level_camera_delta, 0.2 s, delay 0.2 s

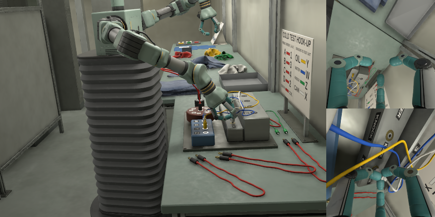R 248 468 1322, 59 81 2, 80 -58 -17, 7, tips 0 -7 128, 11 3 134, -13 7 133. L 274 189 1991, 26 97 -1, 52 -13 84, 44, tips 0 30 133, 26 -15 132, -26 -15 133. Base. Camera 561, -2 29 96, 100 8 0

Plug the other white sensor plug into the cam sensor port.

R497502500489503519493t500503499i485495489m515492489 L501500500t500501500i500500500m500500500 B500500500
